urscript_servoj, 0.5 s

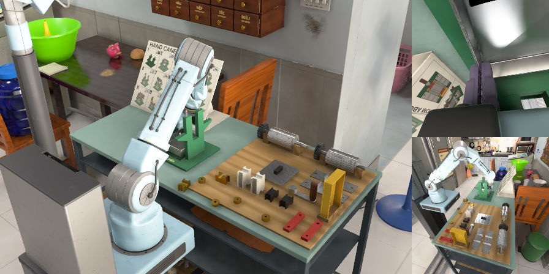R joints -4 46 29 99 -20 39 113, 552 258 57, 0 27 -96, -100 2 1, 2. Torso joints 544. Base. Camera -564 -817 955, 64 56 -52, 65 -76 -3
servoj([-0.0634, 0.7960, 0.5008, 1.7270, -0.3573, 0.6746, 1.9727])
rq_move(247)
set_torso([0.544])
set_base([0.000, 0.000, 0.0000])

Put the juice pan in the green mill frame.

servoj([-0.0721, 0.8170, 0.4888, 1.7268, -0.3549, 0.6526, 1.9777])
rq_move(255)
